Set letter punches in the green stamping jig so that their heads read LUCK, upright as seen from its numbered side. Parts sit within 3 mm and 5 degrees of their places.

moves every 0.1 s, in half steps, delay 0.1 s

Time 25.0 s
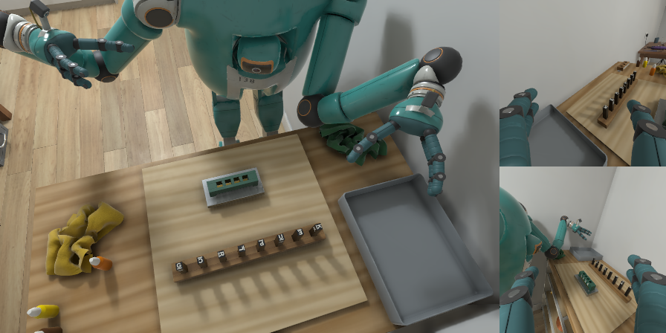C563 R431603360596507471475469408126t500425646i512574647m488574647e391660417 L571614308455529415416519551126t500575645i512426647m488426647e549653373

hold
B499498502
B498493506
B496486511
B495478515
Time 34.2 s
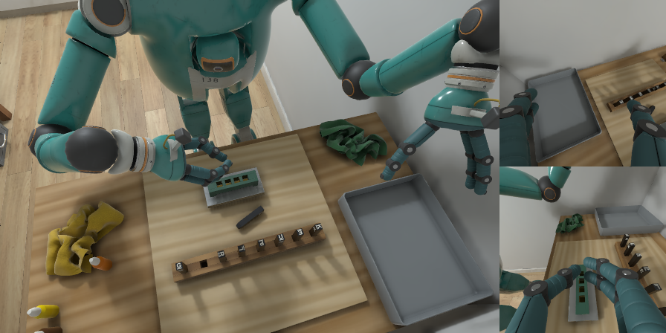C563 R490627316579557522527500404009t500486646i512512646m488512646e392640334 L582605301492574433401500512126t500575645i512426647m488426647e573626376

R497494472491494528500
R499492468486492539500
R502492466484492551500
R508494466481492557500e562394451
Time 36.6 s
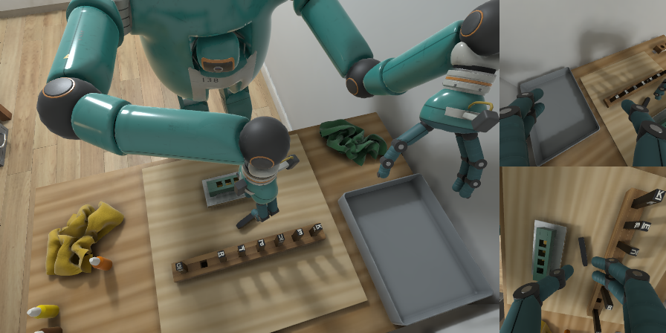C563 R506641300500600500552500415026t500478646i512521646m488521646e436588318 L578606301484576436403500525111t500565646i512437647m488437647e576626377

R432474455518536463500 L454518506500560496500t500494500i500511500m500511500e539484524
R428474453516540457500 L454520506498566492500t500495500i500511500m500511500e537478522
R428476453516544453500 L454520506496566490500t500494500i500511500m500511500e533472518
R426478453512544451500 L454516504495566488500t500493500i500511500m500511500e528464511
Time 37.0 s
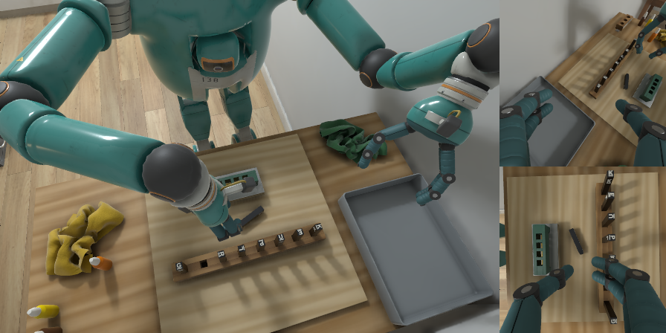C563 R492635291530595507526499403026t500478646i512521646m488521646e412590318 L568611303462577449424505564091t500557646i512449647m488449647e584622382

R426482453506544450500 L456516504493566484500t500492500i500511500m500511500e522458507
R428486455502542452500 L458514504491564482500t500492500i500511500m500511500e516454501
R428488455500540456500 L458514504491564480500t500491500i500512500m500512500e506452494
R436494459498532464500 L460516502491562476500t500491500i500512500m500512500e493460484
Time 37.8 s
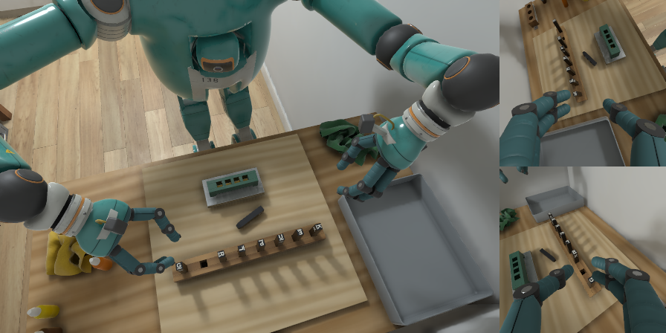C563 R467630273574565482477500403026t500478646i512521646m488521646e372595336 L549617305457588482513526596044t500537646i512476647m488476647e586605380

L460512500489560471500t500487500e477462481
L460514500489560471500t500492498i500507498m500507498e473468479
L458512500489560471500t500496500i500501500m500501500e471470481
L458514502489562471500t500498500e471470483
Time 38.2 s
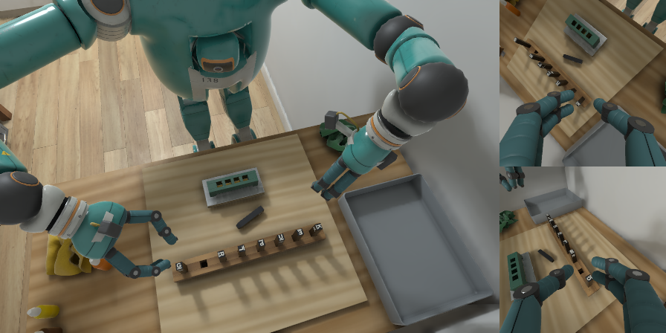C563 R466630272574564481476500403026t500478646i512521646m488521646e371596337 L541621305472595491559525577026t500524645i512481646m488481646e581597375

L460514500491562474500
L458514500493562476500
L456516498493562478500i500499500m500499500e467476482
L456514496493564480500e469474487
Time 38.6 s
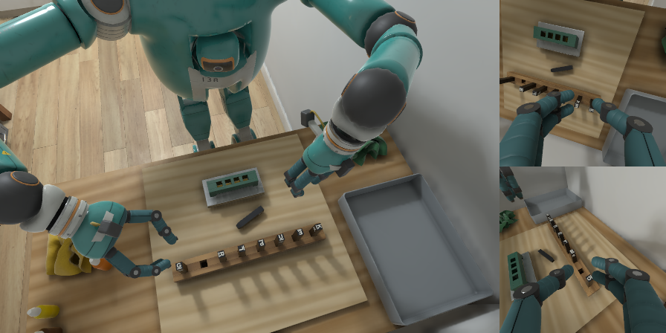C563 R466630272574564481476500403026t500478646i512521646m488521646e371596337 L532624306488599495591513539026t500523646i512480647m488480647e573593371

L458512498495566482500e467486484
L456516498497566486500e465498484
L454518496498566490500
R500498500 L454518496498566494500
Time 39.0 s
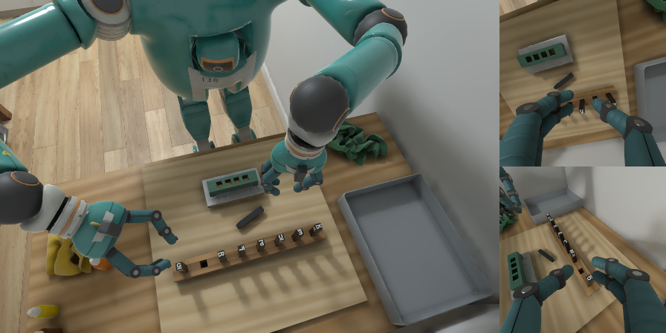C563 R466630272574564481476500403026t500478646i512521646m488521646e371596337 L522627305498600495599501490027t500523646i512479647m488479647e566589367

L456528496498566496500
L462534496498566500500
L466540496498564502500
L476542497498554504500
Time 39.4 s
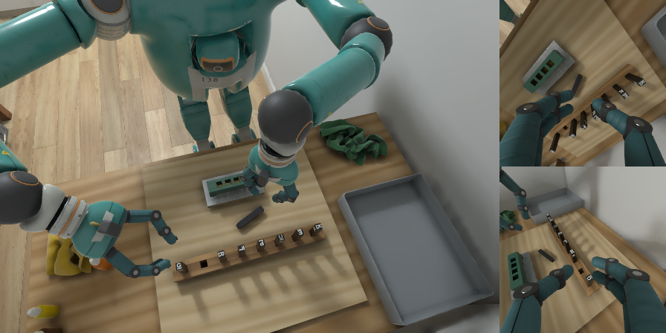C563 R466630272574564481476500403026t500478646i512521646m488521646e371595337 L513634304498600495582499443027t500523646i512479647m488479647e560592365

L486538499498542506500
L494530500498528504500
L500520498498516502500
L500510498
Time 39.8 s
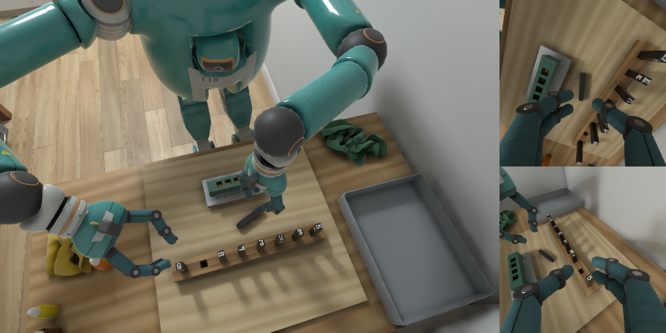C563 R466630272574564481476500403026t500478646i512521646m488521646e371595337 L510641304494600495563500422027t500523646i512479647m488479647e559597364

hold
hold
hold
L500510502t500497499i500503499m500503499
L502524502t500490497i500508498m500508498
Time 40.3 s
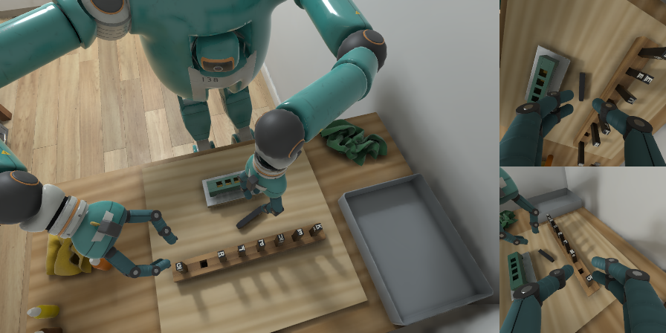C563 R466630272574564481476500403026t500478646i512521646m488521646e371595337 L510642304493600494562500422027t500523646i512479647m488479647e560598365

L502544502t500495499i500504499m500504499e508518502
L502558502t500489496i500508497m500508497
L502564504t500504501i500498501m500498501
L502560502
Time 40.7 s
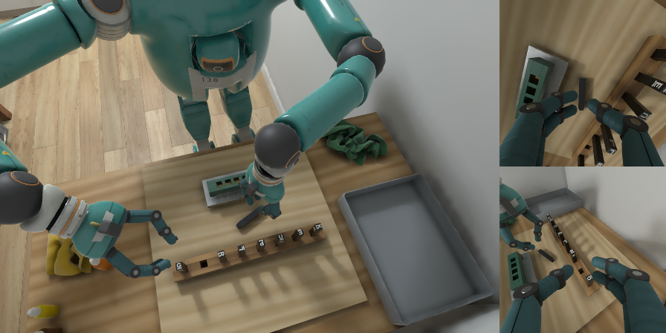C563 R466630272574564481476500403026t500478646i512521646m488521646e371595337 L511653304493600494562500422010t500513643i512486645m488486645e561602365

L500546500
L500532500
L500524500t500501501
L500518502i500499500m500499500
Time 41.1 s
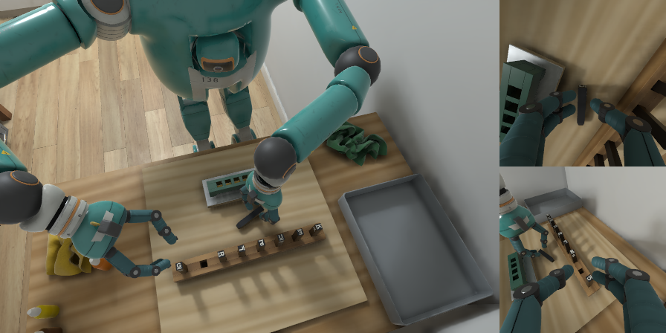C563 R466630272574564481476500403026t500478646i512521646m488521646e371595337 L511662304493600494562500422020t500520645i512482646m488482646e562608366

L500510502
hold
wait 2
L500502500
L500504500
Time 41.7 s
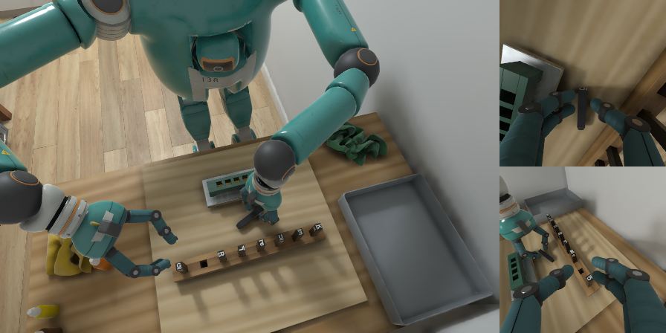C563 R466630272574564481476500403026t500478646i512521646m488521646e371595337 L511664304493600494562500422022t500520646i512482646m488481646e562610366

L500504500
L500504498
L500504500
L500504500
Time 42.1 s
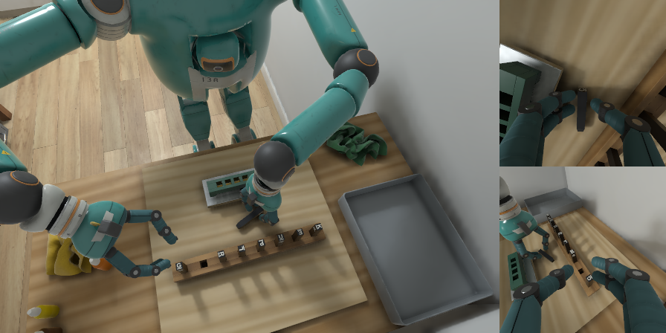C563 R466630272574564481476500403026t500478646i512521646m488521646e371595337 L511665304493600494562500422022t500520646i512481646m488481646e562610366

L502504500
L500506500
L500506500
L500504500
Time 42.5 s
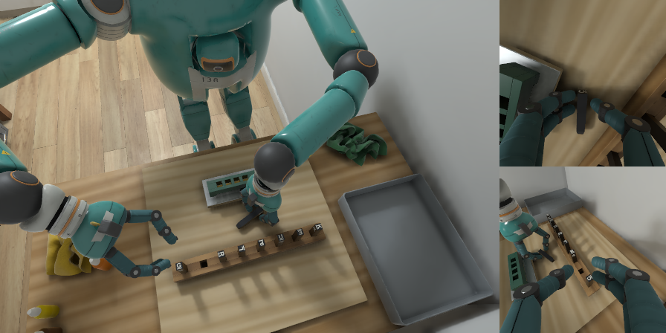C563 R466630272574564481476500403026t500478646i512521646m488521646e371595337 L511666304493600494562500422022t500520646i512482646m488481646e562611366

L500500500
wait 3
Li500500501
hold
Lt500496500i500503500m500503500
Lt500495500i500505500m500505500
L500500498t500495500i500506500
Lt500495500i500505500m500505500
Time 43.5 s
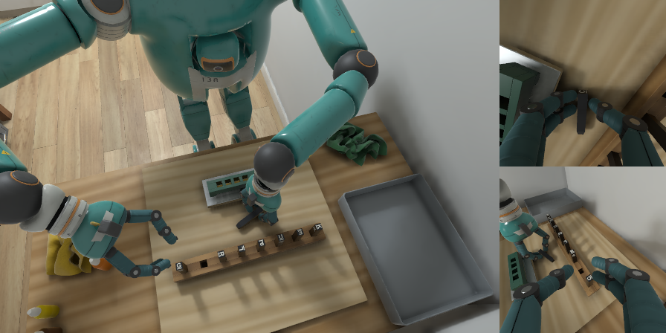C563 R466630272574564481476500403026t500478646i512521646m488521646e371595337 L511666304493600494562500422015t500516646i512484647m488484647e562611366

L500500500t500495500i500506500m500505500
Lt500499500i500501500m500501500
Lt500495497i500505498m500503498
Lt500490495i500508496m500507497
Lt500486494i500511496m500510496
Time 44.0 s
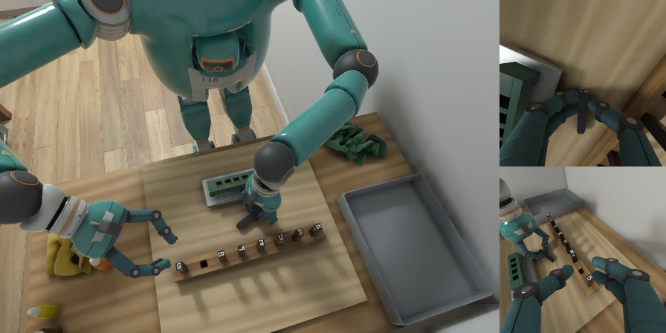C563 R466630272574564481476500403026t500478646i512521646m488521646e371595337 L511666304493600494562500422011t500515646i512487647m488486647e562611366

Li500510496
L500498500
L500488500
L500476500
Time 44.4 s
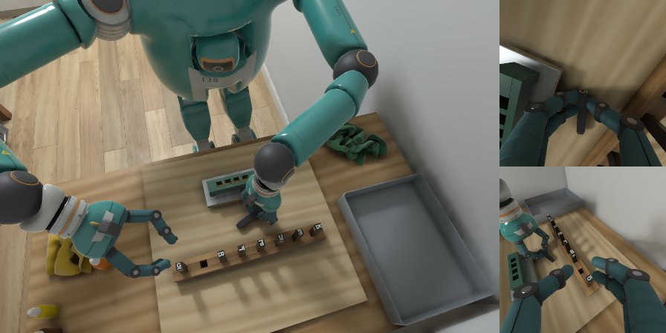C563 R466630272574564481476500403026t500478646i512521646m488521646e371595337 L511666304493600494562500422009t500513645i512487647m488487646e562611366

L500456500
L502438500502500500500
L502414500
L502400500500502500500
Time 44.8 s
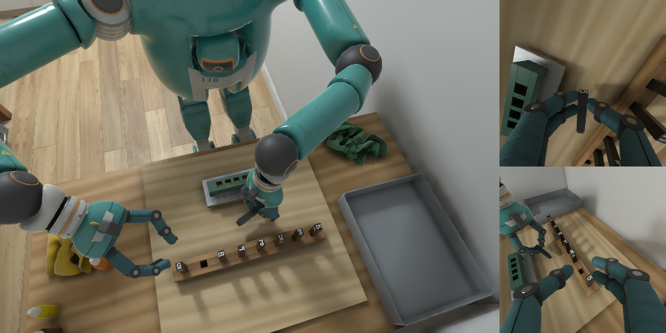C563 R466630272574564481476500403026t500478646i512521646m488521646e371595337 L511657304493600495562500422009t500513645i512487647m488487646e562606366

L500418500500524492500
L498452500503546482500
L496472498499558476500
L496476498491560474500
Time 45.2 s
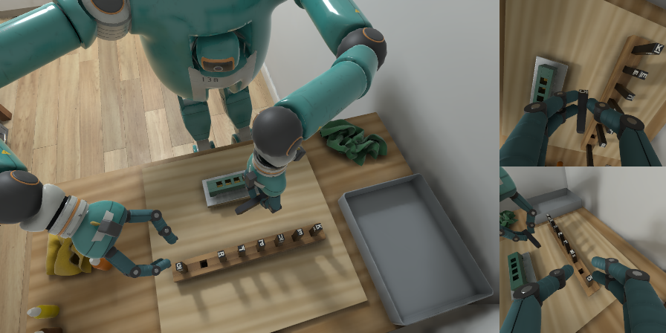C563 R466630272574564481476500403026t500478646i512521646m488521646e371595337 L512640305499600496548497412009t500513645i512487647m488487646e558596364

L496478500483558471500e498468502
L498482502477554469500
L498482500473552469500
L496484498473550467500
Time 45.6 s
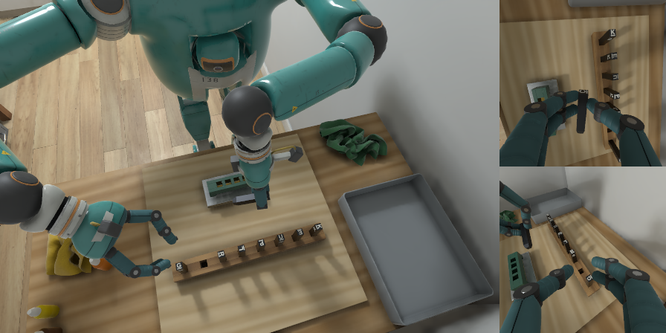C563 R466630272574564481476500403026t500478646i512521646m488521646e371595337 L511636304517597482504481402009t500513645i512487647m488487646e557590364

L496486496470546465500
L494490496468544464500
L492494500466544462500
L488498501466542462500
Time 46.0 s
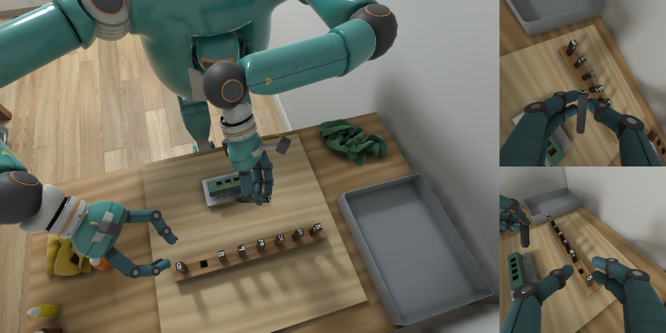C563 R466630272574564481476500403026t500478646i512521646m488521646e371595337 L511632302529583453462465414009t500513645i512487647m488487646e559585365

L488500507466540462500
L489498512464540462500
L489500514464540462500
L489500514464540462500
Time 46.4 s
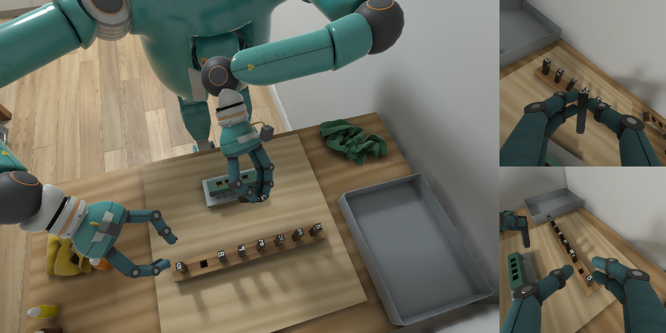C563 R466630272574564481476500403026t500478646i512521646m488521646e371595337 L508631303531557424428462442009t500513645i512487647m488487646e561583366

L491498512464540462500
L493498512466540462500
L493498512466544464500
L493498512468548464500
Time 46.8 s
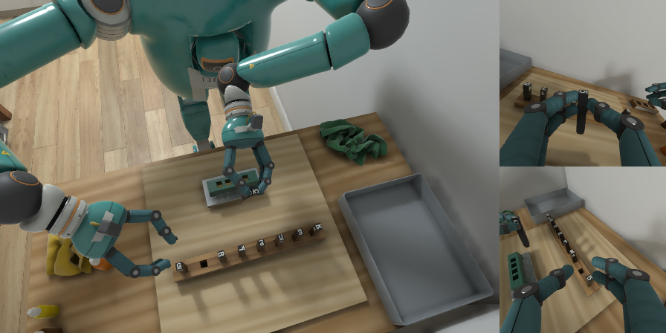C563 R466630272574564481476500403026t500478646i512521646m488521646e371595337 L506631306516527405406475477009t500513645i512487647m488487646e563581367

L493496514471550467500
L493496514473552469500
L493494512477556473500
L493494512483560475500
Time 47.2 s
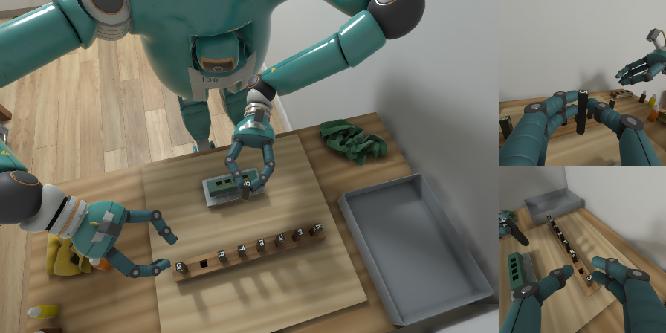C563 R466630272574564481476500403026t500478646i512521646m488521646e371595337 L504630308483505402401500517009t500513645i512487647m488487646e570578371

L491492512487562479500
L491490514493564486500e566494551
L493492512500558492500e570520551
L496494508502550494500e556530541
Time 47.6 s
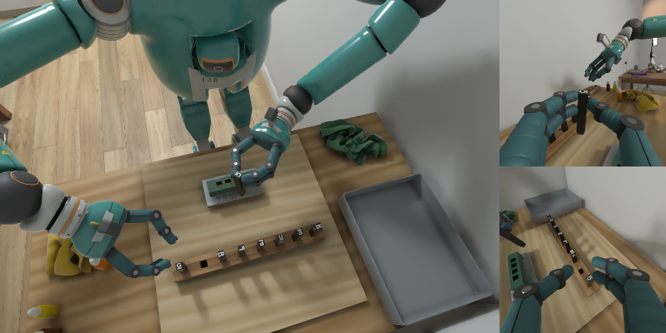C563 R466630272574564481476500403026t500478646i512521646m488521646e371595337 L501628312441502419421517558009t500513645i512487647m488487646e582574381

L496492506504546498500
L496494508508544500500
L494494508510544502500
L487494511512544505500e463474474
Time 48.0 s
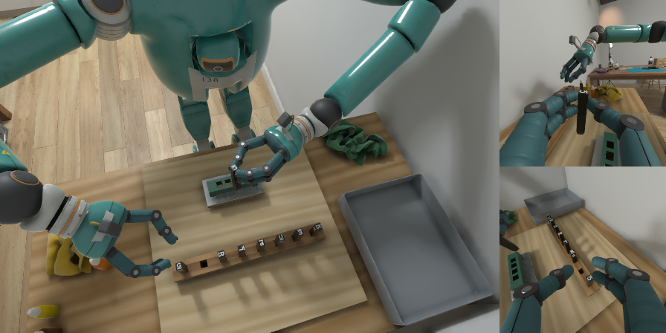C563 R466630272574564481476500403026t500478646i512521646m488521646e371595337 L500628314417506445446516583009t500513645i512487647m488487646e590578387

L485494517518538507500
L483492519520528505500
L485494521516514503500
L485492519508506500500
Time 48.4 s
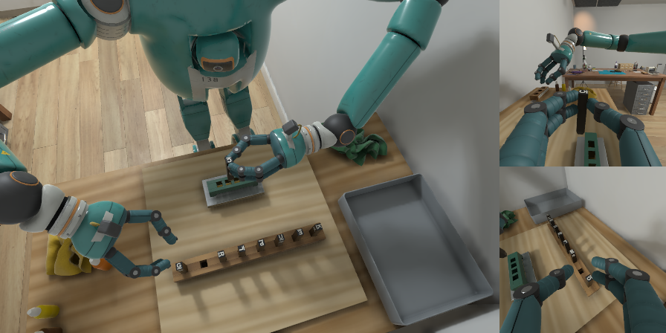C563 R466630272574564481476500403026t500478646i512521646m488521646e371595337 L497627317406507468468505595009t500513645i512487647m488487646e583573382

L493496512504500500500
L498498504
L500498500500500500500
hold
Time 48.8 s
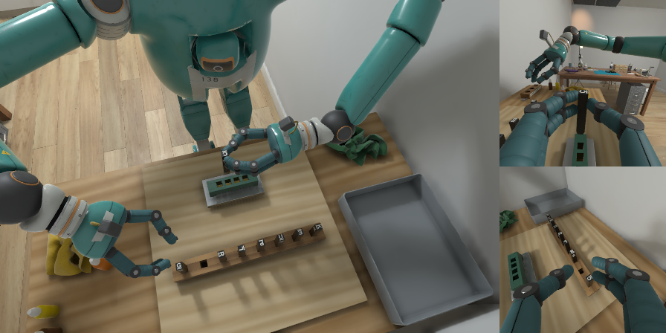C563 R466630272574564481476500403026t500478646i512521646m488521646e371595337 L495626321404508472472499596009t500513645i512487647m488487646e583571383

L498502500
L500512500t500489495m500511496
L500524500500498500500
L500542502500496500500
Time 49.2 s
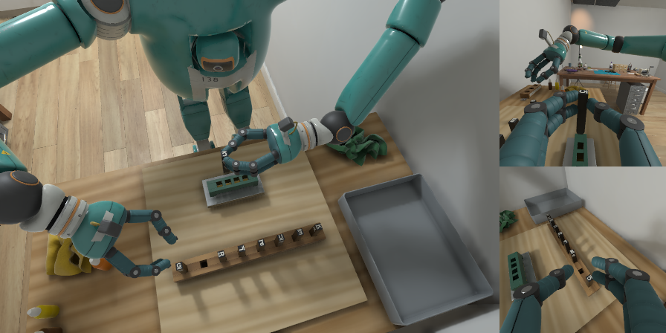C563 R466630272574564481476500403026t500478646i512521646m488521646e371595337 L495626321404508472472499596009t500513645i512487647m488487646e583572382

L502556506500494500500
L502560504e503540488
L500552502502498500500
L500540500
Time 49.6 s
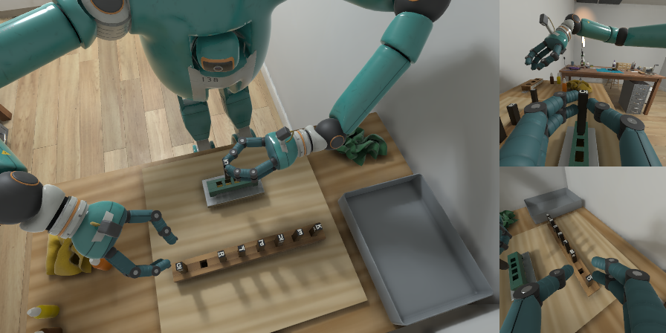C563 R466630272574564481476500403026t500478646i512521646m488521646e371595337 L495638321405508469469499595009t500513645i512487647m488487646e584580380

L500526500
L500524500
L500522500
L500522502
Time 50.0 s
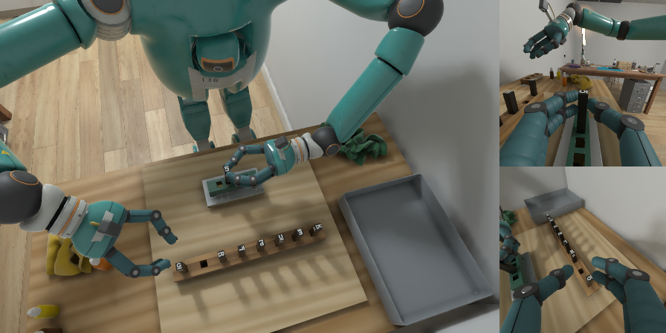C563 R466629272574564481476500403026t500478646i512521646m488521646e371595337 L495645321405509469469499595009t500513645i512487647m488487646e583585378

L500522500
L500520500
L500516500
L500508500
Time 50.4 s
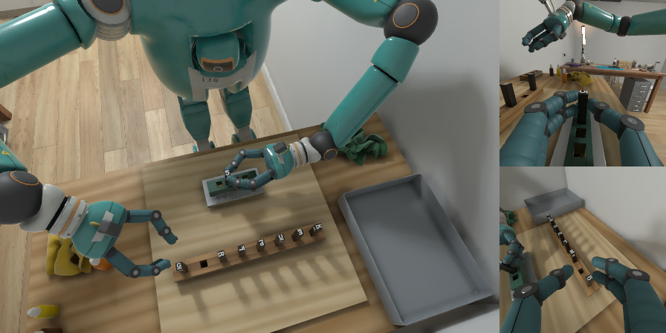C563 R466630272574564481476500403026t500478646i512521646m488521646e371595337 L495650321405509469469499595009t500513645i512487647m488487646e583589377

hold
hold
L500500500t500492497i500507497m500507497
L500498498500502500500t500498499i500502499m500502499
Lt500501500i500499500m500499500
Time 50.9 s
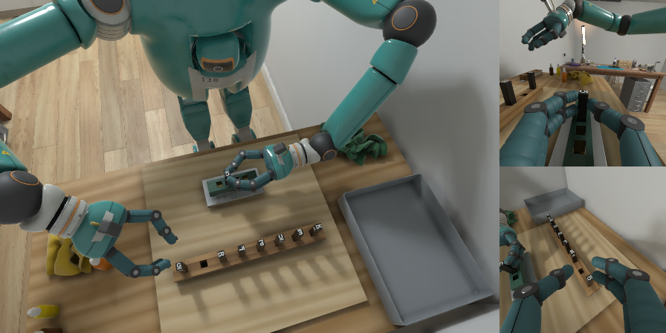C563 R466630272574564481476500403026t500478646i512521646m488521646e371595337 L495651321405509469469499595009t500514645i512487647m488487646e583590377

L498496500t500502500i500498500m500498500
L500488500t500503500i500497500m500497500
L504476500t500504500i500495500m500496500
L508458502t500506500i500493500m500494500e505462512
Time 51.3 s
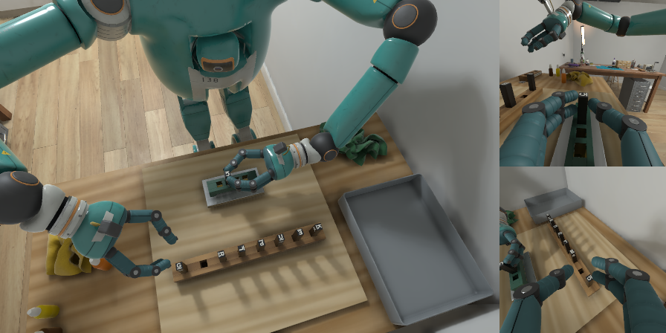C563 R466630272574564481476500403026t500478646i512521646m488521646e371595337 L495649321405509470470499595015t500517645i512485647m488485646e583589377

L510444498500496500500i500495500e507452516
L509444476502482498500
L506456456504466496500
L500470448506460500500
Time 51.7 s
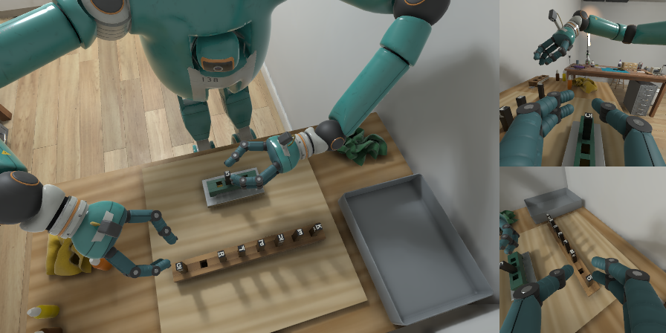C563 R466630272574564481476500403026t500478646i512521646m488521646e371595337 L497638318408510461461498592026t500522646i512479647m488479647e585581381

L496488448508460504500e524538511
L496496450510460504500e516544503
L500496452512460505500e494516492
L504498452516458507500e471484479
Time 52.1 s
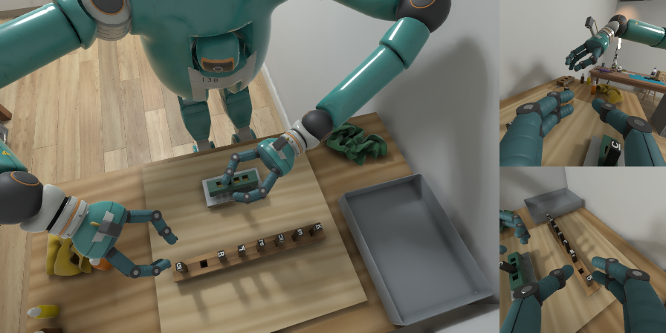C563 R466630272574564481476500403026t500478646i512521646m488521646e371596337 L497635306424512436435491576026t500522645i512479647m488479647e589586383

L508500452518456507500e455462472
L526508457524450505500e449444474
L544506462530446501500
L557508479534442498500
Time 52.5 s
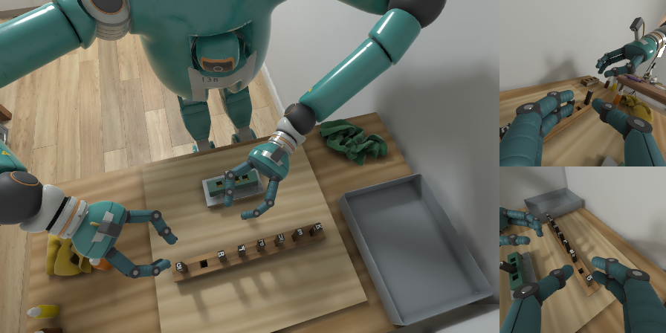C563 R466630272574564481476500403026t500478646i512521646m488521646e371595337 L501635296448520417415479548026t500522645i512479647m488479647e581579378

L564508495534442494500
L566510509535442488500
L567508515533444481500
L571508521529446477500e428436507
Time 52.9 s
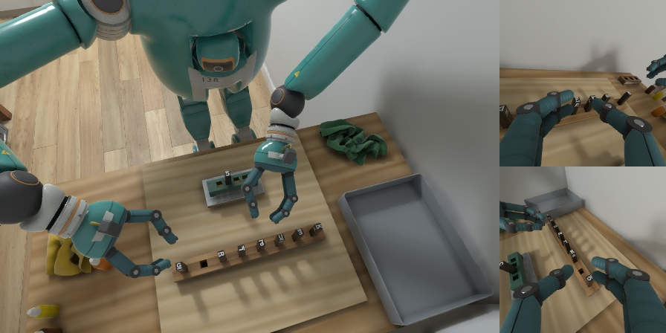C563 R466630272574564481476500403026t500478646i512521646m488521646e371595337 L516638295488544411402479503026t500522645i512479647m488479647e567561377

L575510527523452477500e456462506
L575512533515470479500e496486508
L572512535509486482500e533502514
L557508527503496488500
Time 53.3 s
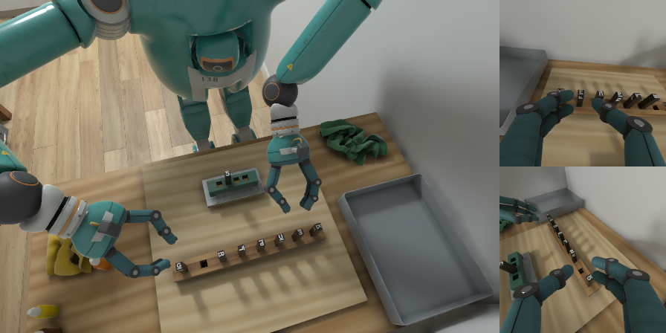C563 R466630272574564481476500403026t500478646i512521646m488521646e371595337 L532640302520555419403496474026t500522645i512479647m488479647e558552379

L535504518
L516502509500500498500
hold
hold
